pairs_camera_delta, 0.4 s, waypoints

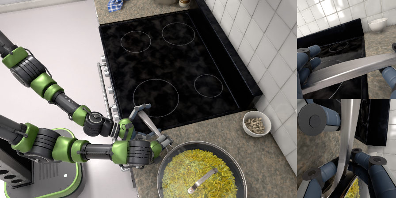R 80 168 994, 61 -25 75, 38 -74 -56, 0, tips 0 -3 144, 12 -2 142, -12 -3 142. L 15 81 1016, 89 -36 29, 41 91 -12, 92, tips 0 56 145, 12 -53 147, -12 -53 147. Camera 1901, 1 -55 -84

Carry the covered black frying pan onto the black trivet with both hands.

R: position x=-1 y=+3 z=+8 rotation rx=-0.3 ry=-0.8 rz=+0.4 grip=+1 thumb thumb_x=+0 thumb_y=+22 thumb_z=-14 index index_x=+0 index_y=-10 index_z=-6 middle middle_x=+0 middle_y=-10 middle_z=-7 | L: position x=-2 y=-4 z=+4 rotation rx=-1.9 ry=+1.4 rz=-1.3 grip=-3 thumb thumb_x=+0 thumb_y=-3 thumb_z=+1 index index_x=+0 index_y=+0 index_z=-1 middle middle_x=+0 middle_y=+0 middle_z=+0
